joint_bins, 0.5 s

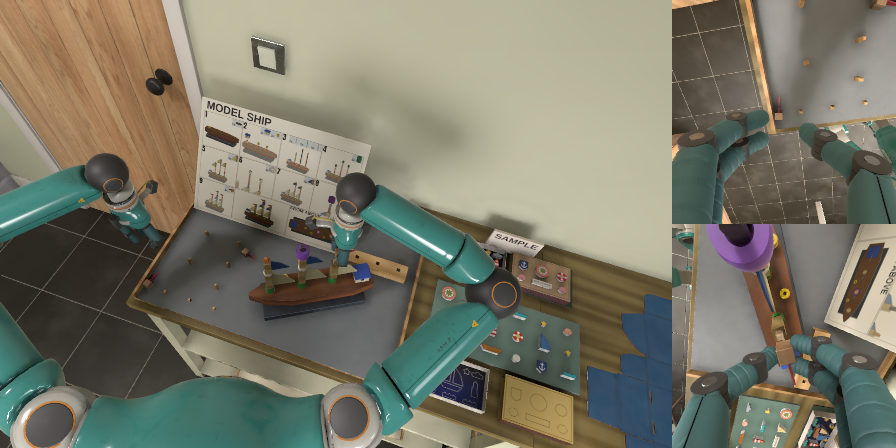R joints 122 84 -64 115 112 -100 64, 440 -226 1025, 6 3 -100, 100 -1 6, 8, tips 0 -12 145, 12 14 146, -12 12 146. L joints 128 77 -81 106 -70 94 -64, 487 218 985, 0 0 -100, -51 -86 0, 27, tips 0 22 145, 12 -22 146, -12 -22 147. Torso joints 377. Base. Camera -24 -143 1839, 55 -8 -83, -2 -100 8

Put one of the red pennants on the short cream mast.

124 129 128 134 127 135 129 0 128 128 128 128 128 128 128 128 128 128 128 128 128 128 128 128 55 128 128 128 128 128 128 128 128 128 128 128 128 128
